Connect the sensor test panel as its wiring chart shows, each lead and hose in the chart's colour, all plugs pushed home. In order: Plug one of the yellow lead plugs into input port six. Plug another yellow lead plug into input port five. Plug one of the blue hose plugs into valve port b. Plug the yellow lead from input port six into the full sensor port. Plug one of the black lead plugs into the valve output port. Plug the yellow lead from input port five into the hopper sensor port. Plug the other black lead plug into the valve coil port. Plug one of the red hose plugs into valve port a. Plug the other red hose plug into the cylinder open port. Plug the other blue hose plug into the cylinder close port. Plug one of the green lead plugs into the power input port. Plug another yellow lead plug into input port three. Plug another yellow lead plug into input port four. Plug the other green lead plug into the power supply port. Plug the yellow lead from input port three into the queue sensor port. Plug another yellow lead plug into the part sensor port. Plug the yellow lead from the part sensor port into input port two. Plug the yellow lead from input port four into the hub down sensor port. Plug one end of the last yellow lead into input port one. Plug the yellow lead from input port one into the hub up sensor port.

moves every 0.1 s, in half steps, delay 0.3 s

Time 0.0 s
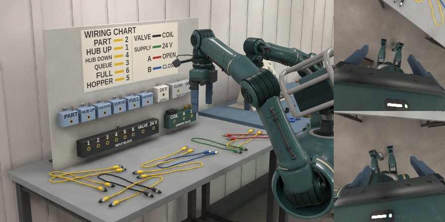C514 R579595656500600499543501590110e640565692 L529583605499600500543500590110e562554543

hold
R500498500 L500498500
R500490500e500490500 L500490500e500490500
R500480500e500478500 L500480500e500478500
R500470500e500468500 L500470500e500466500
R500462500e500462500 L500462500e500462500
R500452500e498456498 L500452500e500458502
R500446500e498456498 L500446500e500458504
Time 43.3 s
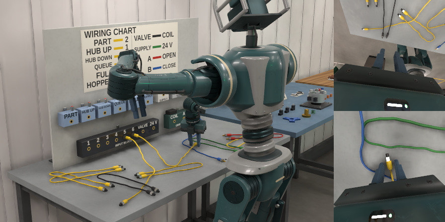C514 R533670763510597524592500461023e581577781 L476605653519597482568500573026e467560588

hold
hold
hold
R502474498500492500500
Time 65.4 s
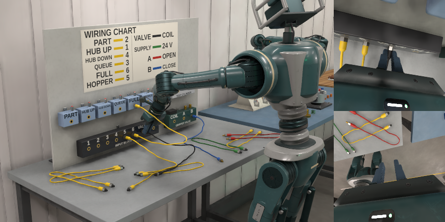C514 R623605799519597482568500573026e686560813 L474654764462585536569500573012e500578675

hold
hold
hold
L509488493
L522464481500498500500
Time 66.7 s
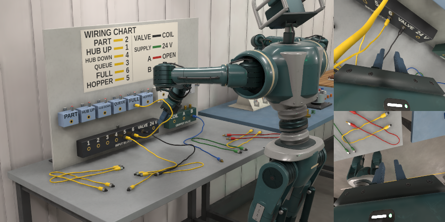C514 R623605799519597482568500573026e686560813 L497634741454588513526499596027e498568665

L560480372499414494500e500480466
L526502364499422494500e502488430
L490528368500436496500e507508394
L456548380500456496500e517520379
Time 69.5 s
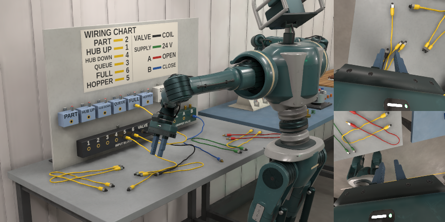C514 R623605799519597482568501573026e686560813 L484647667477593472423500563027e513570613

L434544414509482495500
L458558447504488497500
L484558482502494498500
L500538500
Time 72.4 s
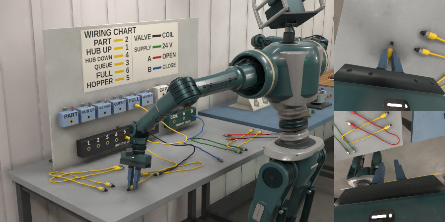C514 R623605799519597482568500573026e686560813 L467667643487596477413500549012e516571609

L519400593500540498500
L522402599500544498500
L524402602500544500500
L526406600500544500500
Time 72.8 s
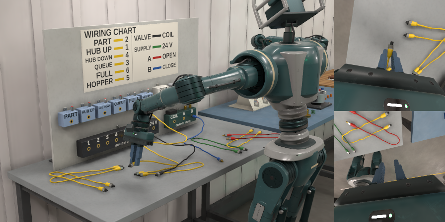C514 R623605799519597482568500573026e686560813 L470645656483597481424499565012e518569607

Re500500498 L526410602500546498500e464480548
L532418607500552498500
L539424613500558500500
L548442617500562500500
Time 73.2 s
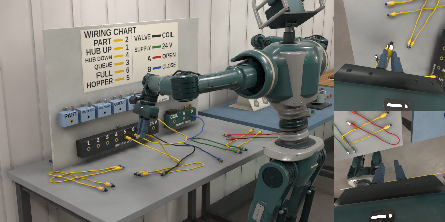C514 R623605799519597482568500573026e686560813 L475625677477597487449500586012e512566615

L554450621500564500500
L558456622500566498500
L558458624502568498500
L555464627502568498500e478472596
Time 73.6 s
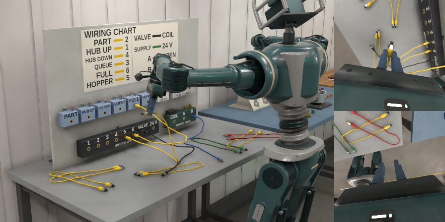C514 R623605799519597482568500573026e686560813 L484610701474596497489500599012e504561630

L547476629502564500500e484476601
L527502630502554500500e489490605
L505530629502544500500e495506606
L480552618502532500500
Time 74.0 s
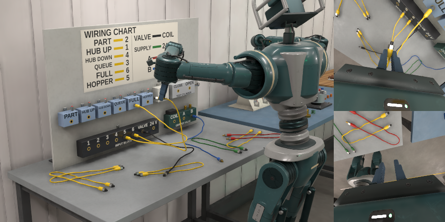C514 R623605799519597482568500573026e686559813 L497602727476597509537500593012e499555650

L466560603502522500500
L458558582502514500500
L454552563502508502500
L454542547
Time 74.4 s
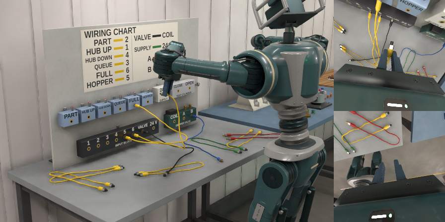C514 R623605799519597482568500573026e686559813 L497609753480597516563500578012e499558671

L460534533
L474520517500500500500
hold
hold
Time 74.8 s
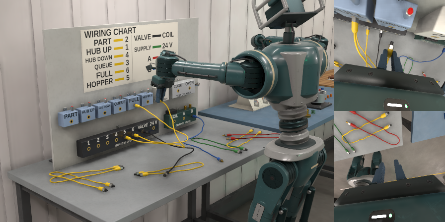C514 R623605799519597482568500573026e686559813 L488618766481597517567500574012e502563682

hold
hold
hold
hold
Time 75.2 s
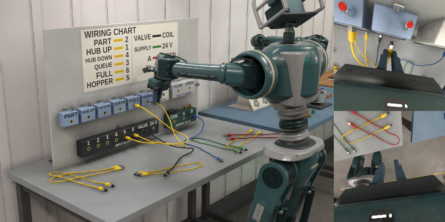C514 R623605799519597482568500573026e686559813 L486620767481597518568500574012e502564683

L488498499
L478498499500502500500
L480500502
L489502505
L493500507
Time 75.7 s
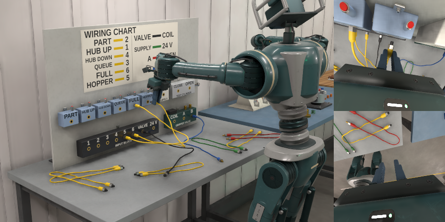C514 R623605799519597482568500573026e686559813 L485620767481597517568500574012e502564683

L493500507
L491500505
hold
hold
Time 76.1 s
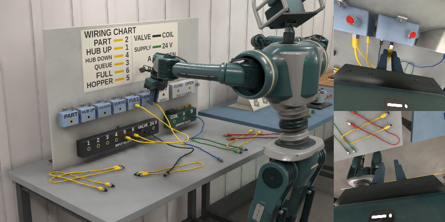C514 R623605799519597482568500573026e686559813 L482620768481597517568500573012e502564684

L491500505
L487500509
L484500512
L482500514
hold
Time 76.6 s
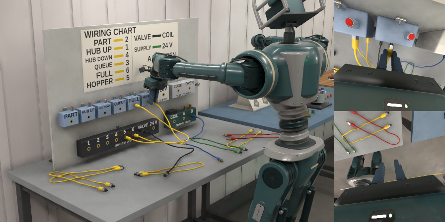C514 R623605799519597482568500573026e686559813 L482620768482597517569500573012e503565685

hold
L496500502
L500500496
L503500494
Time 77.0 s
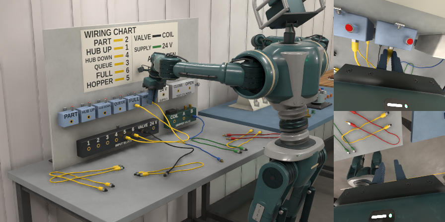C514 R623605799519597482568500573026e686559813 L481620769482597517568500573012e503565687

hold
hold
L502500496500500500511
hold
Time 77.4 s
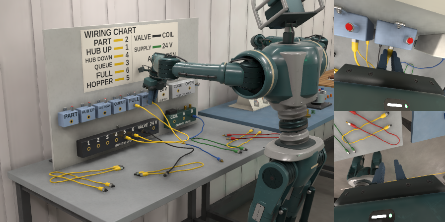C514 R623605799519597482568501573026e686559813 L481620769481596518568500573012e502565685

hold
hold
L504498498500498500500
L520484482500492500500
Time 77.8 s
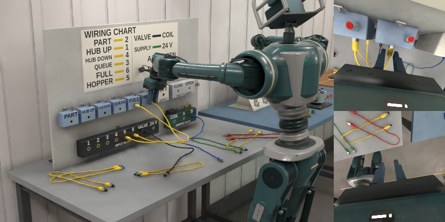C514 R623605799519597482568500573026e686559813 L481620769481596518568500573023e502565684

L539470460500482500504
L557462430502468502500
L566466407502456504500
L554492386502442504500
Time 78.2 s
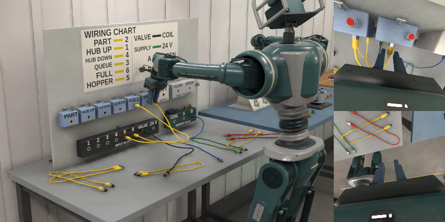C514 R623605799519597482568501573026e686559813 L485617765480596517564500577025e501563680

L533522373502430504500
L516548367499424506500
L506560368499422506500e501516428
L504562369497422506500
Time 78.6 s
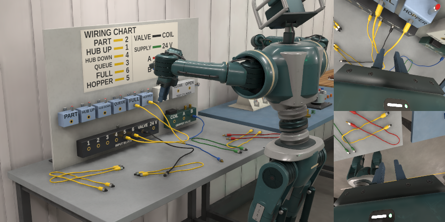C514 R623605799519597482568501573026e686559813 L496614746472595511535500593027e498560663

L504562369497422506500
L506564368497422506500
L506564368495422505500
L508562370495424505500
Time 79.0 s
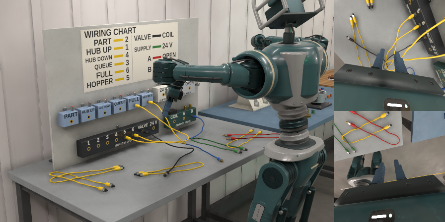C514 R623605799519597482568501573026e686560813 L497626719466594494481500598027e499565648

L507564376495424505500
L507576390494428503500
L508586412494436503500
L506580450496454502500
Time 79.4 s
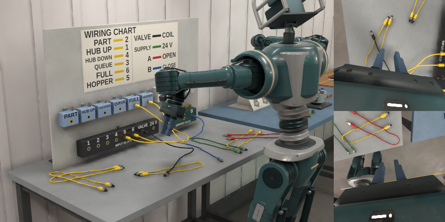C514 R623605799519597482568501573026e686560813 L498639691472592474431500573027e503571632

L502562482498472502500e494512517
L502534498e494506517
hold
L500502500500500500500
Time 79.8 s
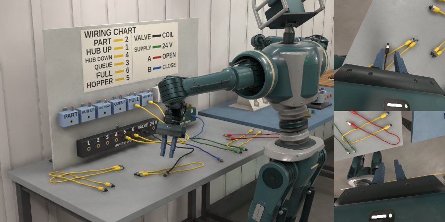C514 R623605799519597482568500573026e686559813 L499656676484591461408500539027e504575629

hold
hold
hold
L494518483500502500494
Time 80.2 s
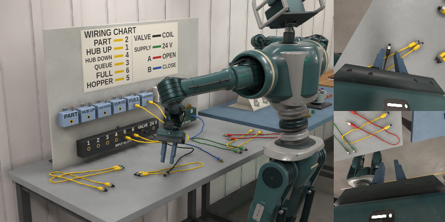C514 R623605799519597482568500573026e686559813 L499659676484591461407500537027e504575630

L490536469
L491546471500502500500
L497542490
L500532500
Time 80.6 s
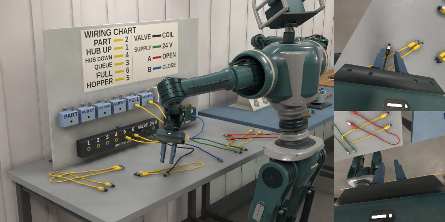C514 R623605799519597482568501573026e686559813 L498661674484590461407500537022e505576629

L500520502500500500514
L500510500
hold
hold
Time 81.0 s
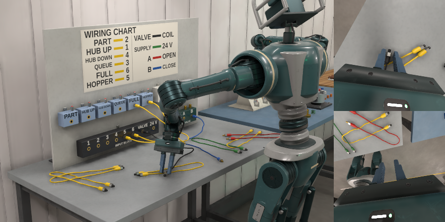C514 R623605799519597482568501573026e686559813 L497669672484591461408500538025e505579630

L500500502500500500490
L503500506
L507500513
L508500517
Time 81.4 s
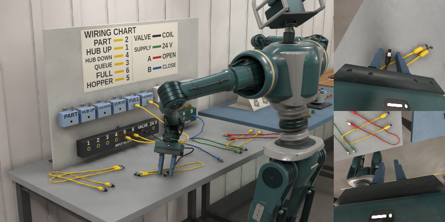C514 R623605799519597482568500573026e686559813 L497670672484591461407500538035e504579630

L506500517
L505500511
L502500504
hold
